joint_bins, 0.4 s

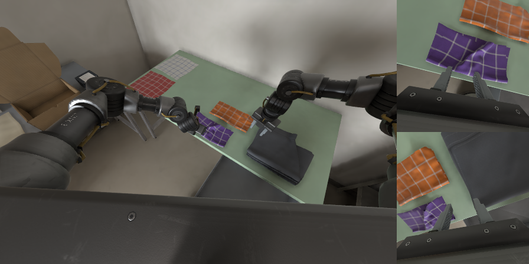R joints 85 38 -107 99 -68 -9 15, 521 -278 952, 6 1 -100, -70 -71 -5, 50. L joints 74 12 -112 89 -40 -36 -54, 559 17 882, 43 -25 -87, -50 -87 0, 50. Torso joints 866. Base. Head 3 58. Camera 119 3 1547, 53 3 -85, 5 -100 0

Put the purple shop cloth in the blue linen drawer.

128 130 128 130 128 127 129 115 127 115 129 117 129 134 120 115 128 128 128 138 128 128
